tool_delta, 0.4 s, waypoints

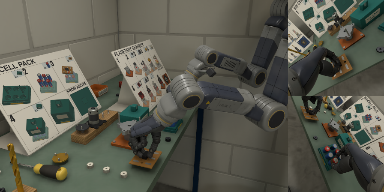R 123 384 878, 0 100 0, -98 0 -22, 7, tips 15 32 124, 15 64 125, 6 44 64, -10 41 57, -22 41 52. L 0 403 617, 0 100 0, 92 0 -39, 9, tips 15 -35 124, 24 -59 126, 6 -60 125, -10 -43 56, -22 -42 51. Base. Camera 439, 0 34 94, 100 1 0

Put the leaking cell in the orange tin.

R498504442500500500493t501514496i502486496m500501498r500502498l500501499 L500500500500500500491t502485495i499509497m500506498r500501500l500500500
